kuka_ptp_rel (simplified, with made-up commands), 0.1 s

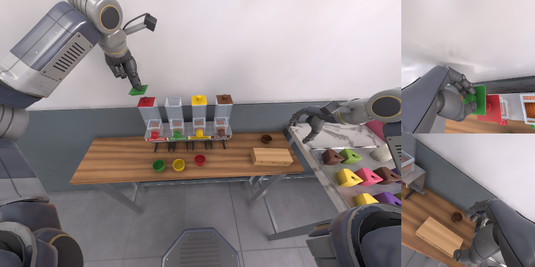R joints 86 72 -59 108 76 -87 15, 431 -378 1044, -1 8 -100, 100 1 -1, 67, tips 15 5 124, 24 87 126, 6 87 125, -10 41 66, -22 39 59. L joints 35 104 -65 77 69 -104 64, 571 202 1162, -7 -8 -99, -89 -45 10, 11, tips 15 -34 124, 24 -60 125, 6 -60 125, -10 -43 56, -22 -42 51. Torso joints 562. Base. Camera 111 -4 1420, 65 -3 -76, -4 -100 0

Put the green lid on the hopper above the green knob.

R: PTP_REL {A1 -0.06, A2 0.18, A3 0.15, A4 -0.02, A5 0.15, A6 -0.11, A7 0.09}
R: GRIP(67.6)
L: PTP_REL {A1 -3.06, A2 0.43, A3 -0.43, A4 -0.37, A5 0.13, A6 -0.75, A7 2.13}
L: GRIP(0.0)
SET_torso({t1 -1.1})
